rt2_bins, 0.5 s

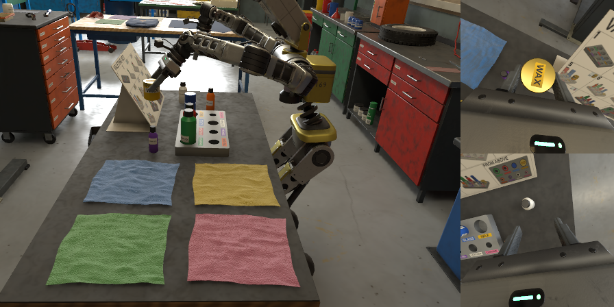R 453 -232 1044, 26 0 -97, 0 -100 0, 66. L 602 234 1039, 65 15 -74, 23 -97 0, 59. Base. Camera 422 1596 1474, -8 -89 -46, -100 6 6

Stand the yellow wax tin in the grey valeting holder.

0 128 128 128 128 128 128 101 86 67 128 128 128 128 126 128 128 128
